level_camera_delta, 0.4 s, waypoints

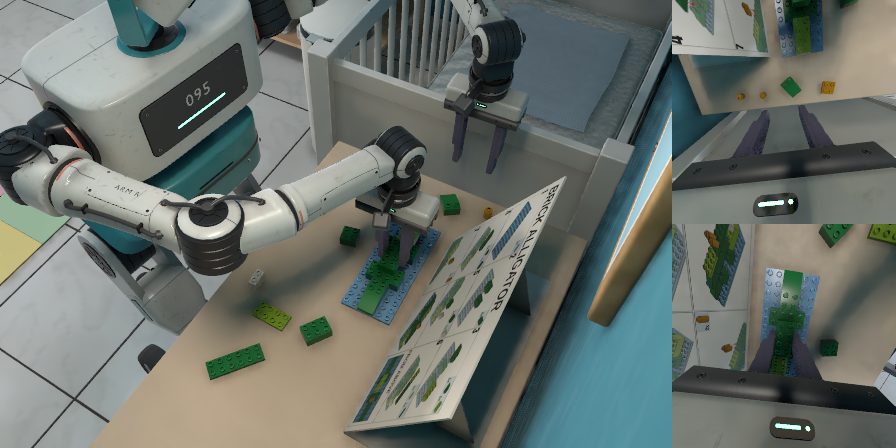R 67 931 643, 0 100 0, -87 0 49, 30. L 222 861 800, 0 100 0, -87 0 49, 54. Base. Camera 977, -3 79 61, 100 4 0

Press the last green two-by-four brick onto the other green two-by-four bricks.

R500500500500500500527 L500499500
